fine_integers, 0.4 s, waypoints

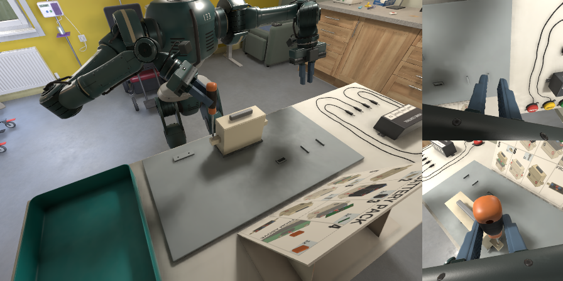R 414 -82 258, 51 60 -62, 79 -61 7, 31. L 415 327 210, 27 8 -96, 30 94 17, 17. Base. Camera 865 -293 571, -65 30 -70, 45 89 -3
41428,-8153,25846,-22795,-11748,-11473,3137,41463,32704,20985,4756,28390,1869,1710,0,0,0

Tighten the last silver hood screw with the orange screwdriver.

42613,-8268,28686,-22797,-11746,-11483,0,41426,32720,20975,4753,28388,1865,1710,-12,-9,0
